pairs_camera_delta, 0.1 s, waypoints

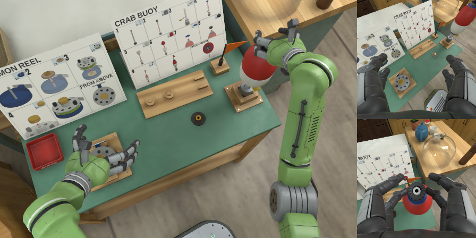R 262 -230 882, -13 -55 83, 99 -14 7, 50, tips 18 -33 146, 18 33 147, -18 26 147, -18 -27 147. L -175 57 772, 22 -49 84, 96 27 -9, 124, tips 19 70 147, 18 -70 146, -18 -70 147, -18 70 147. Camera 1157, 0 -32 -95

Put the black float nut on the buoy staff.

R: position x=+0 y=+1 z=+2 rotation rx=-0.2 ry=-0.1 rz=+0.1 grip=+2 thumb thumb_x=+0 thumb_y=-2 thumb_z=+0 index index_x=+0 index_y=+2 index_z=+0 middle middle_x=+0 middle_y=+2 middle_z=+0 ring ring_x=+0 ring_y=-1 ring_z=+0 | L: position x=+0 y=-1 z=+1 rotation rx=+0.3 ry=+0.2 rz=+0.3 grip=+1 thumb thumb_x=+0 thumb_y=+0 thumb_z=+1 index index_x=+0 index_y=+0 index_z=+0 middle middle_x=+0 middle_y=+0 middle_z=+0
